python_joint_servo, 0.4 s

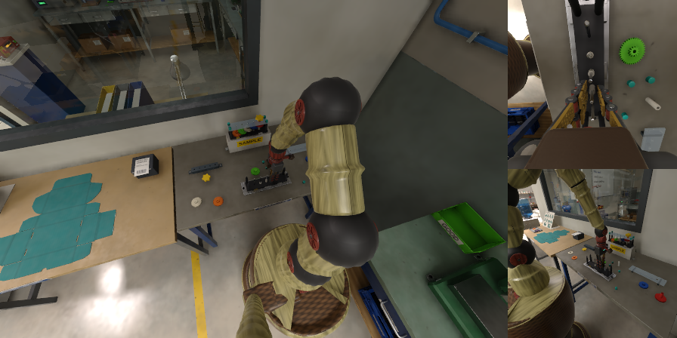R joints 10 7 41 106 0 27 -99, 469 -80 57, -1 0 -100, 100 -4 -1, 22. Torso joints 273. Base. Camera 44 169 891, 51 -17 -84, -31 -95 0
arm.servo_j([0.183, 0.116, 0.714, 1.843, 0.004, 0.470, -1.722])
arm.gripper.move(0.022)
torso.move(0.273)
base.move(0.000, 0.000, 0.000)

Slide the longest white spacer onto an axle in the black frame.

arm.servo_j([0.184, 0.026, 0.637, 1.867, 0.003, 0.614, -1.722])
